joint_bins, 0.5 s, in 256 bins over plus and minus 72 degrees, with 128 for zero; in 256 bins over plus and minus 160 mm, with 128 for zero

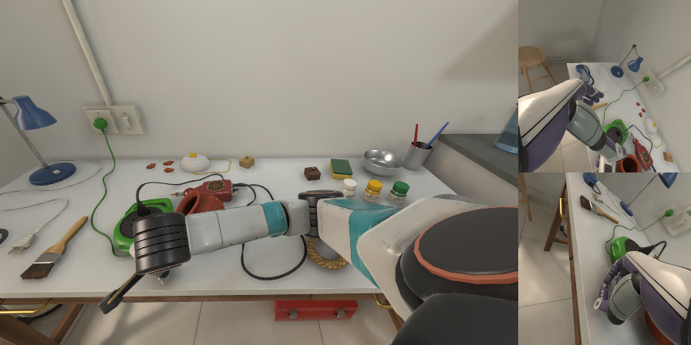R joints 50 38 -61 129 22 -95 62, 472 -82 758, 1 -5 -100, 100 9 1, 0, tips 18 35 105, 19 59 104, 7 33 70, -8 29 65, -17 31 56. L joints 103 46 -57 115 78 -87 130, 546 70 1144, 24 -80 -55, -75 -52 41, 93, tips 15 10 122, 21 -103 119, 4 -105 123, -13 -106 119, -28 -102 98. Torso joints 279. Camera 139 -63 1201, 57 -59 -57, -72 -70 0

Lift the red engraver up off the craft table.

128 128 128 128 128 128 128 30 128 121 128 127 136 129 127 130 139 127 129 137 126 129 134 128 128 128 128 128 128 128 255 128 128 128 128 128 128 128 128 128 128 128 128 128 128 128 128
